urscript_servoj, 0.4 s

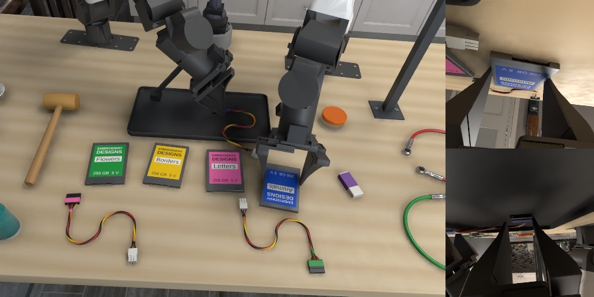R joints 48 14 122 5 59 -41, 289 53 19, -3 74 -68, -99 -13 -9, 33. L joints 17 15 117 14 97 11, 456 192 14, 57 -4 -82, 7 100 0, 69. Camera 879 93 545, -67 -3 -75, -11 99 6
servoj([0.8440, 0.2500, 2.1335, 0.0950, 1.0291, -0.7122]) # right
rq_move(144) # right
servoj([0.2998, 0.2598, 2.0449, 0.2469, 1.7001, 0.1917]) # left
rq_move(21) # left

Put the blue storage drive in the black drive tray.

servoj([0.8367, 0.2162, 2.1152, 0.1908, 1.0289, -0.7243]) # right
servoj([0.3027, 0.2478, 2.0300, 0.3030, 1.7030, 0.1989]) # left
rq_move(55) # left
